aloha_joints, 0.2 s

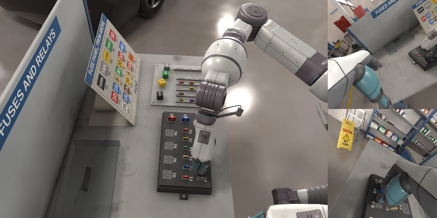R joints 139 51 -97 122 102 -50 -6, 617 -31 65, 1 3 -100, 26 97 4, 7, tips 21 38 153, 23 77 155, 9 54 88. L joints 151 70 -67 136 -85 101 -114, 501 247 288, 0 0 -100, -100 0 0, 119, tips 22 14 152, 30 -130 154, 6 -130 154. Torso joints 280. Camera 740 411 905, 1 -63 -77, -100 -4 1
[2.637, 1.219, -1.172, 2.375, -1.476, 1.762, -1.991, 1.00, 0.022, 0.014, 0.152, 0.030, -0.130, 0.154, 0.006, -0.130, 0.154, 2.427, 0.885, -1.690, 2.122, 1.786, -0.865, -0.109, 0.06, 0.021, 0.038, 0.153, 0.023, 0.077, 0.155, 0.009, 0.054, 0.088, 0.280]

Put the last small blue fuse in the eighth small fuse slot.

[2.637, 1.218, -1.172, 2.375, -1.476, 1.762, -1.990, 1.00, 0.022, 0.014, 0.152, 0.030, -0.130, 0.154, 0.006, -0.130, 0.154, 2.445, 0.900, -1.660, 2.113, 1.826, -0.900, -0.125, 0.04, 0.021, 0.040, 0.154, 0.023, 0.075, 0.155, 0.009, 0.054, 0.091, 0.280]
